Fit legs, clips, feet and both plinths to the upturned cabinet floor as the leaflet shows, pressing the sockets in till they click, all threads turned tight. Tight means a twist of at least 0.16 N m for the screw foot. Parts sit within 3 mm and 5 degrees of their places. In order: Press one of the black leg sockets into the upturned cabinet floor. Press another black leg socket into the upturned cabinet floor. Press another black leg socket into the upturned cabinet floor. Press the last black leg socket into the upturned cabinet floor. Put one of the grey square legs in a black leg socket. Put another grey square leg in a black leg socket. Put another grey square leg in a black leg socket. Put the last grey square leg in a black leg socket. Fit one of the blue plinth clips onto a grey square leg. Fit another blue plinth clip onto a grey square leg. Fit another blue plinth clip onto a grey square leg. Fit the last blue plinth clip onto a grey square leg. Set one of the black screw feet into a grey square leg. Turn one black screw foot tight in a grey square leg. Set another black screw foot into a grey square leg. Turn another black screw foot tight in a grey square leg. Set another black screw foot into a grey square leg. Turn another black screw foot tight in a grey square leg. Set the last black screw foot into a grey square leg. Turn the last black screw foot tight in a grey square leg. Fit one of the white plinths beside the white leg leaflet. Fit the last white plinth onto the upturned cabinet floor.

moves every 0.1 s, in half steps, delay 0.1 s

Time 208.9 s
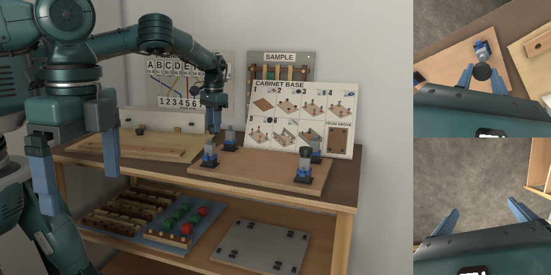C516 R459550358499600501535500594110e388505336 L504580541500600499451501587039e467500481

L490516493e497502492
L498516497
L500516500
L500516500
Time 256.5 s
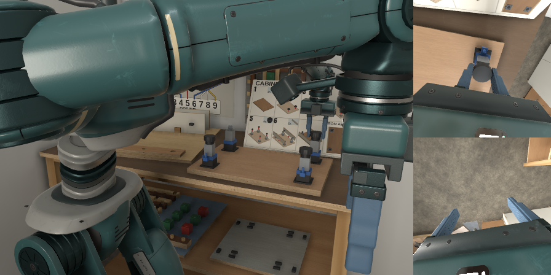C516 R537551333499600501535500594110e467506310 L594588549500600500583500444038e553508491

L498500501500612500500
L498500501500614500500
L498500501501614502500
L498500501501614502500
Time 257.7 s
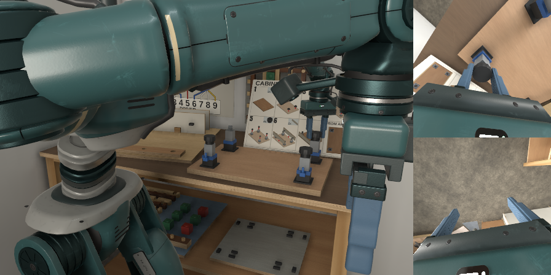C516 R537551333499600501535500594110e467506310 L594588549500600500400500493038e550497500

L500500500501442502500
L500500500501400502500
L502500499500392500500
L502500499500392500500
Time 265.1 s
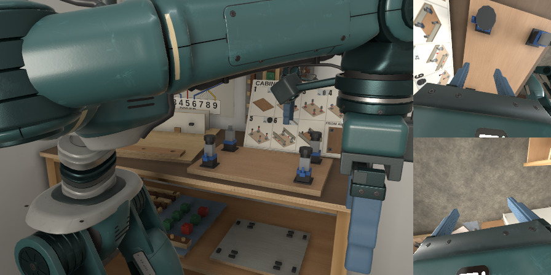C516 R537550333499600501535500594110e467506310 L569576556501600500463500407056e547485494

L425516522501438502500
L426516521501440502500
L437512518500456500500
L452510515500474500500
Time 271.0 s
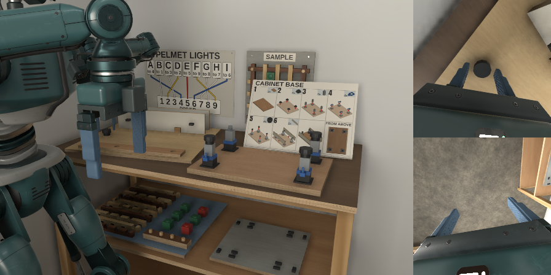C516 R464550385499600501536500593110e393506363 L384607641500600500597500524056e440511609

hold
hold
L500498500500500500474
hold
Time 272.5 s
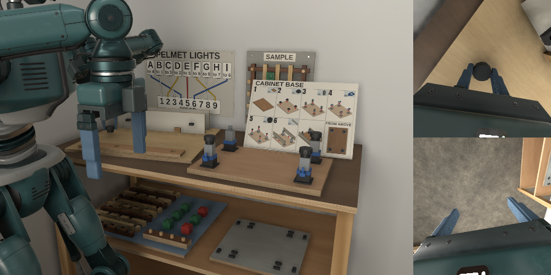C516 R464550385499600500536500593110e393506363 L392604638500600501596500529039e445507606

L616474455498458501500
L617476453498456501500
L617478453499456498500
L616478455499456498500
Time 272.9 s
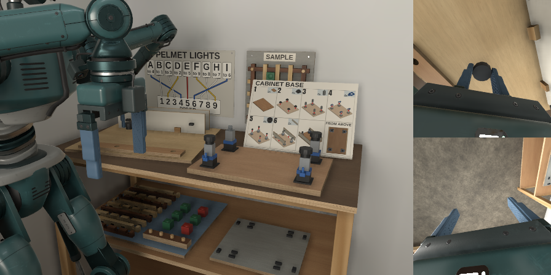C516 R464550385499600500536500593110e393506363 L416598629499600501584500555039e460495590

L616476455499454498500
L617476453500454500500
L617478453500454500500
L617478456500456500500
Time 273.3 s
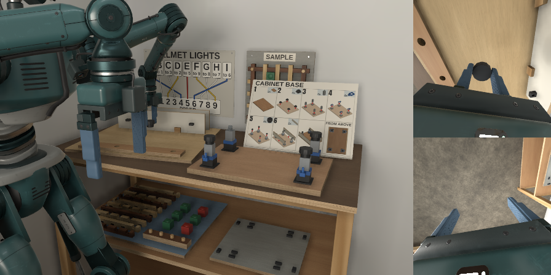C516 R464550385499600500536500593110e393506363 L441593619500600501561500579039e470488570

L617476456499456498500
L617476453499454498500
L617476453500454500500
L617478453500454500500
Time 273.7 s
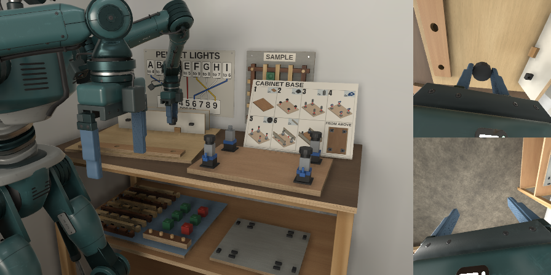C516 R464550385499600500536500593110e393506363 L466588609500600501533500595039e476488549

L618478455499454498500
L616478455499454498500
L616476455499454498500
L617476456500456500500
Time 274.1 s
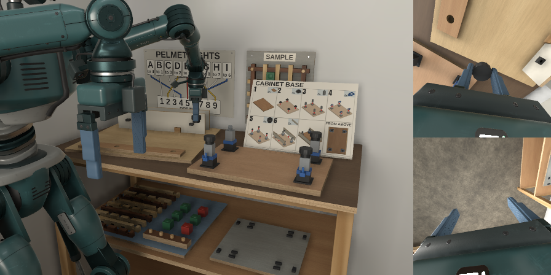C516 R464550385499600500536500593110e393506363 L491583599499600500500500600039e478492534

L617478456500456500500
L610484456502464499500
L600490461500474497500
L573500471499484498500
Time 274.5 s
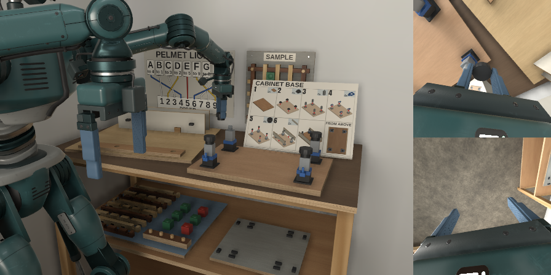C516 R464550385499600500536500593110e393506363 L515579589499600501470499596039e479499528

L544510485
L521508495
hold
hold
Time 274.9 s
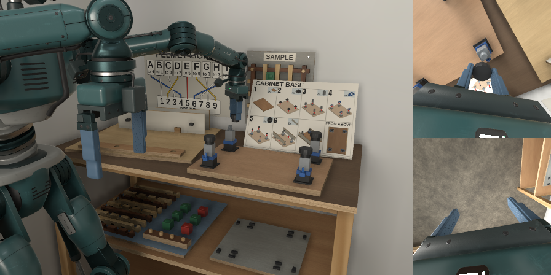C516 R464550385499600501536500593110e393506363 L527579585499600500464500593039e480504530

hold
hold
L489504496
L478508491e494488482
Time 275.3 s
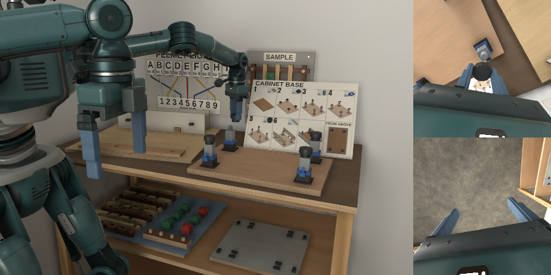C516 R464550385499600501536500593110e393506363 L526579585499600500464500593039e480504530

L476512491502500499500e495486484
L480514493e498496487
L488516497
L496516498
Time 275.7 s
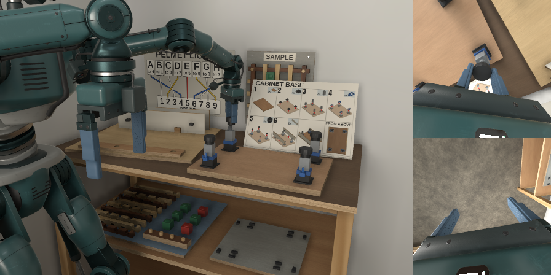C516 R464550385499600501536500593110e393506363 L522582583500600500464500593039e479502526

L499514498
L500516500
L500518500
L500516500
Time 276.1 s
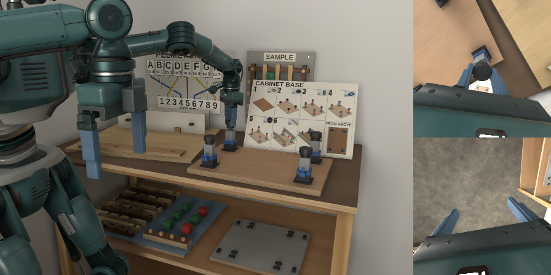C516 R464550385499600501536500593110e393506363 L521586583500600501464499593039e480504526

L501510502
hold
hold
L501510502500544500500
L501510502500590500500
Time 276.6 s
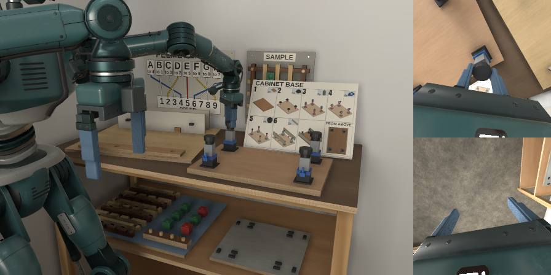C516 R464550385499600501536500593110e393506363 L522586583500600500464500593039e480504527

L501510502500610500500
L501510502500612500500e499484513
L501510502500612500500e498480514
L501510502500612500500
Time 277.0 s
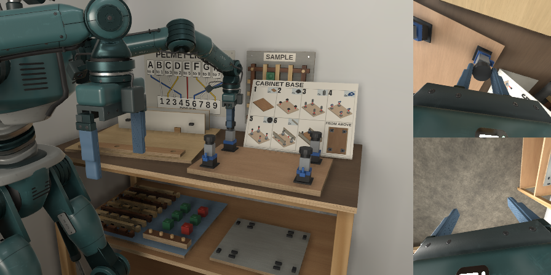C516 R464550385499600501536500593110e393506363 L522586583500600500534500594039e480501528

L501510502500612500500
L500510500500612500500
L500510500500612500500
L501510502501610502500e497484517
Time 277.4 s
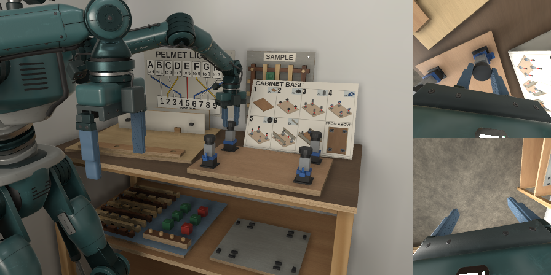C516 R464550385499600501536500593110e393506363 L522586583500600500592500540039e479498531

L501510502501610502500e497480522
L500510500500612500500e497480522
L498510501500612500500
L498510501498612501500
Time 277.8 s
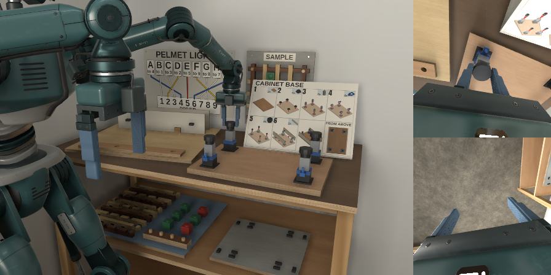C516 R464550385499600501536500593110e393506363 L522586583500600501592500461039e478493535

L498510501498612501500
L498510501498612501500e498494514
L498510501500612500500e501502504
L498510501501610502500e503506500
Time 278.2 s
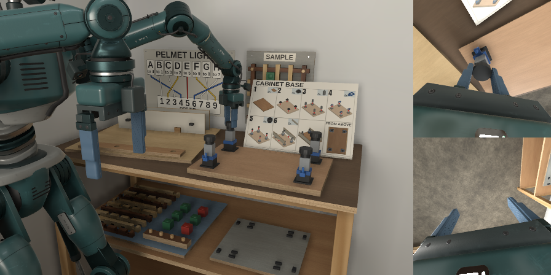C516 R464550385499600501536500593110e393506363 L522586583500600500535500406039e477490539

L498510501501610502500e503506500
L500510503501610502500e503506500
L500510503500612500500e502504503
L500510503500612500500e503506500
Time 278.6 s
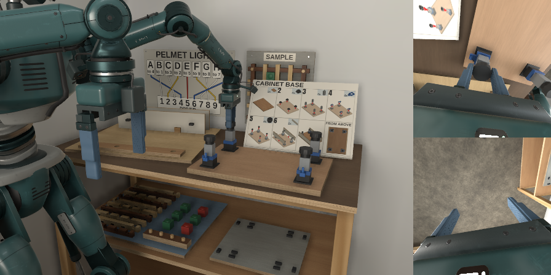C516 R464550385499600501536500593110e393506363 L522586582500600500457500410039e477490539

L500510503501612502500e503508498
L500510503501612502500e501504502
L500510503500610500500
L500510503500596500510
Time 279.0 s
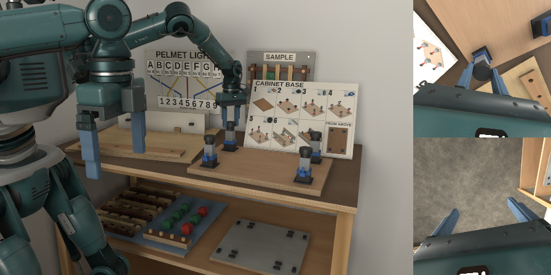C516 R464550385499600501536500593110e393506363 L522586583500600500405500469039e477490539

L500510503500522500509
L501506502500438500500
L502498499502396499500
L499498498502388499500
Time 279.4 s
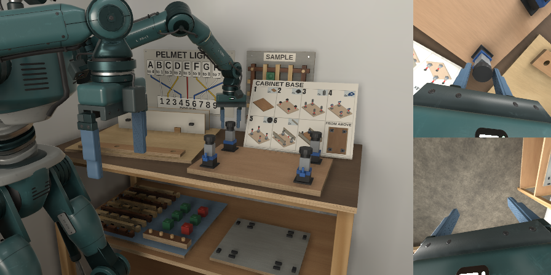C516 R464550385499600500536500593110e393506363 L522588583500600500401500486048e477490540

L500500500500388500500
L500502500500386500500
L502500499500386500500
L500500500502388499500
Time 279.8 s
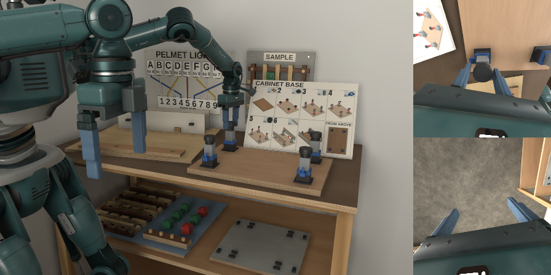C516 R464550385499600500536500593110e393506363 L522588583500600500444500417048e479495534

L500500500502388499500
L498502501500388500500
L500502500500388500500
L500500500500388500500
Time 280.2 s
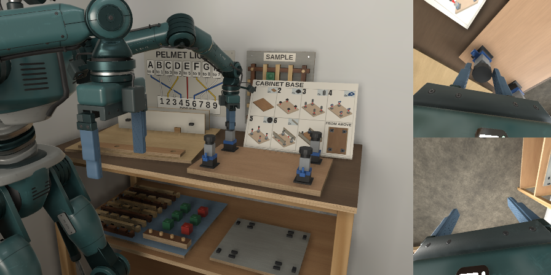C516 R464550385499600501536500593110e393506363 L522588583500600500523500403048e480499530

L500500500500388500500
L500500500500386500500
L502500499500386500500
L500500500502388499500
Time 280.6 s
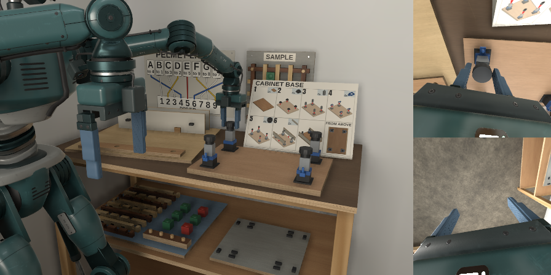C516 R464550385499600501536500593110e393506363 L522588583500600500587500452048e480503528

L500500500500388500500e501512494
L500500500500388500500
L500502500500388500500
L500500500500388500500
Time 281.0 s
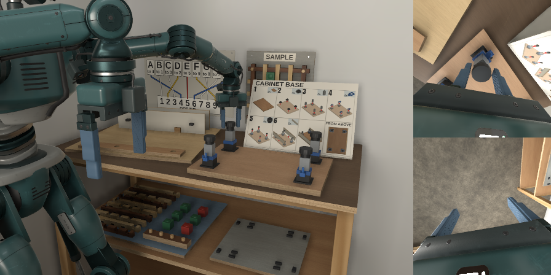C516 R464550385499600501536500593110e393506363 L522587583500600500595500532048e480506526

L500500500500386500500
L500500500500386500500
L500500500500388500500e499508496
L500500500500388500500
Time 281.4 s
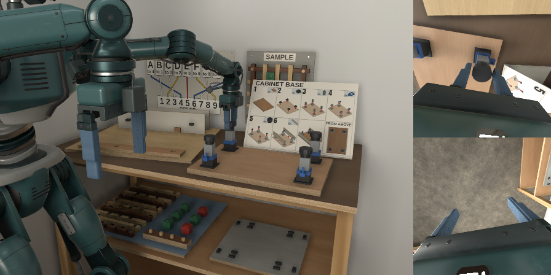C516 R464550385499600501536500593110e393506363 L522587583500600500540500592048e480509524

L500500500500386500500
L500500500500394500500
L500500500500434500500
L500500500500476500500
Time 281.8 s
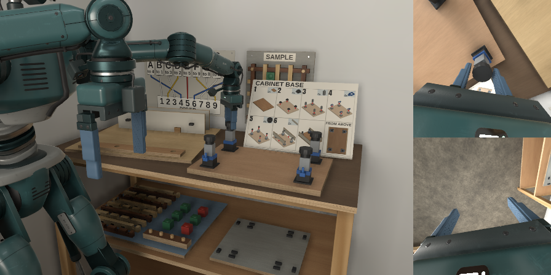C516 R464550385499600501536500593110e393506363 L522587583500600500461500592048e480511524

hold
hold
L500500500500546500482
L500500500500592500500e500488503
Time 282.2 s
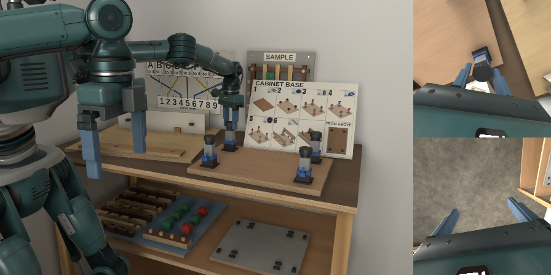C516 R464550385499600501536500593110e393506363 L522587583500600500451500587048e480512524

L500500500500612500500
L500502500500614500500
L501502502500612500500
L500500503500612500500
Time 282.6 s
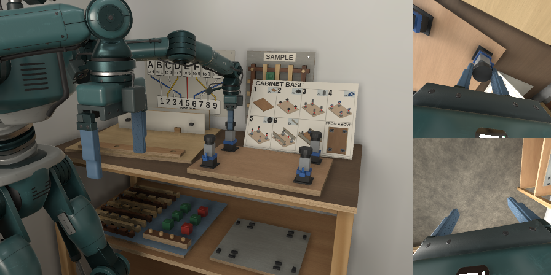C516 R464550385499600501536500593110e393506363 L522588583500600500523500597038e480510524

L500500503500612500500e500486507
L501500502501614502500
L501502502501614502500
L498502501502612499500e499484506
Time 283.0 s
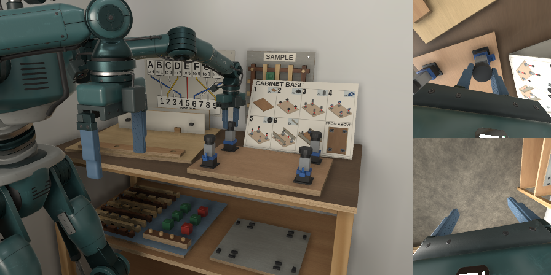C516 R464550385499600501536500593110e393505363 L522588583500600499587500549038e480507526

L498502501502612499500
L501502502500612500500
L501500502500612500500
L501500502500612500500
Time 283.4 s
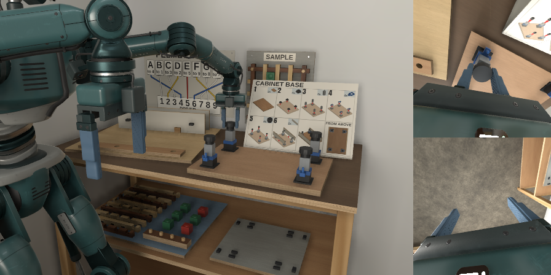C516 R464551385499600501536500593110e393506363 L522588583500600500595500469038e480504527

L501502502502612499500
L501502502502612499500e497476512
L501502502500614500500
L501502502500614500500
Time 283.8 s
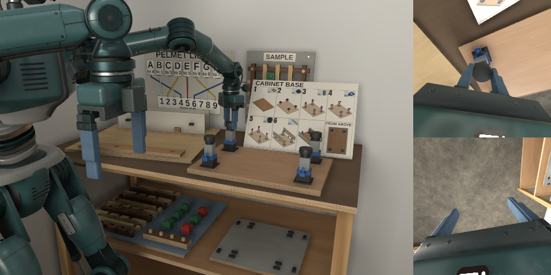C516 R464550385499600501536500593110e393506363 L522588583500600500542500409038e480500530

L500502503500612500500
L498502501500612500500
L500502503500612500500
L501502502500612500500
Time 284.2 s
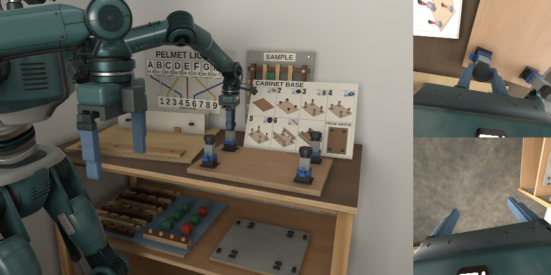C516 R464551385499600501536500593110e393506363 L522588583500600500461500408038e479496533

L501502502500612500500
L501502502502612499500
L500502503502612499500
L501502502502598499510
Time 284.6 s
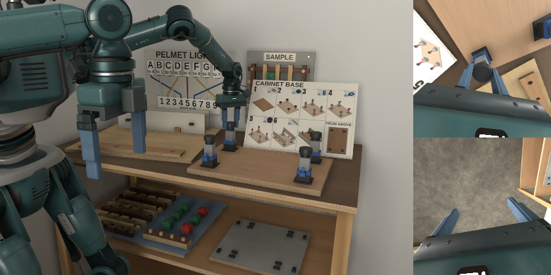C516 R464550385499600501536500593110e393506363 L522588583500600500406500466038e478492538

L501502502500520500500
L500500500500436500500
L500500497500396500500
L500500497502388499500
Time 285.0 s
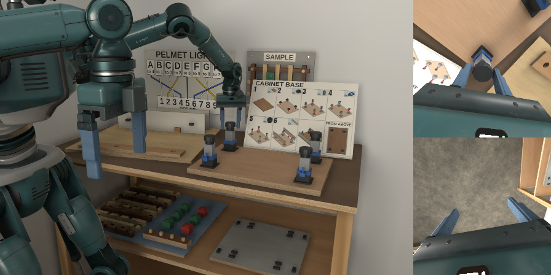C516 R464550385499600500536500593110e393506363 L522588583500600500401500483048e478491539

L500500500502386499500
L500500500500388500500
L500500500500388500500
L500500500500388500500
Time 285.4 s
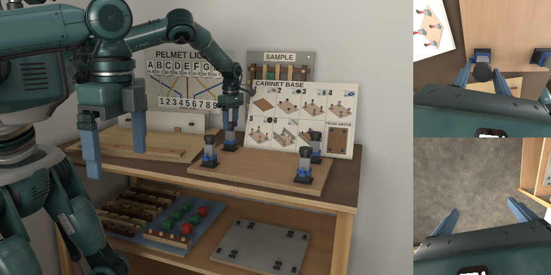C516 R464550385499600501536500593110e393506363 L522588583500600500446500416048e479496533

L500500500500388500500
L500500500500386500500
L500500500500388500500
L500500500500386500500
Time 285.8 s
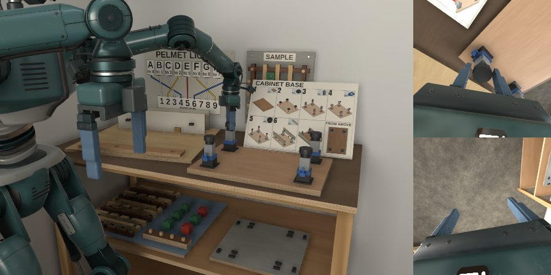C516 R464550385499600501536500593110e393506363 L522588583500600500525500403048e480500530

L500500500502388499500
L500500500502388499500
L500500500500386500500e501512494
L500500500500386500500
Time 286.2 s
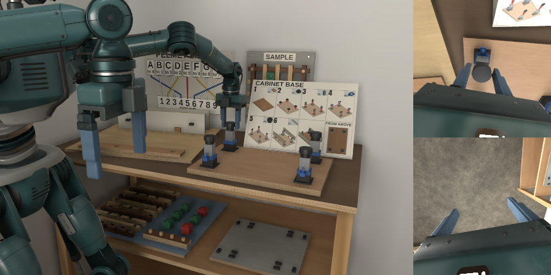C516 R464550385499600501536500593110e393506363 L522588583501600500588500453048e480504527

L500500500500388500500
L500500500500388500500
L500502500500386500500
L500500500500386500500
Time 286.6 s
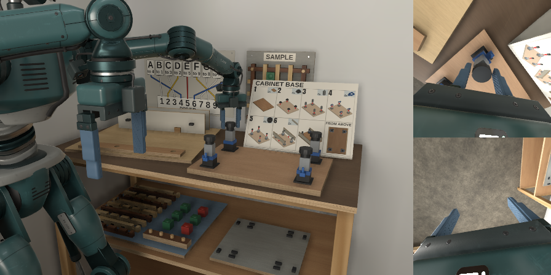C516 R464550385499600501536500593110e393506363 L522588583500600500594500534048e480507526

L500500500500388500500
L500500500500388500500e500508497
L500500500500388500500
L500500500500386500500
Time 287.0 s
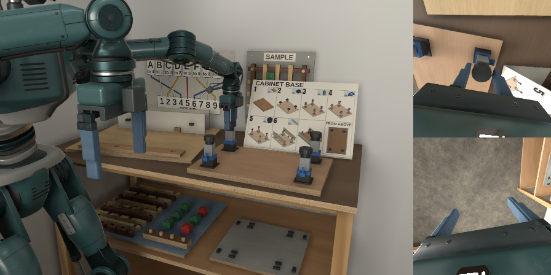C516 R464550385499600501536500593110e393505363 L522588583500600500538500593048e480510524

L500502500500388500500
L500500500500396500500
L500500500500434500500
L500500500500474500500
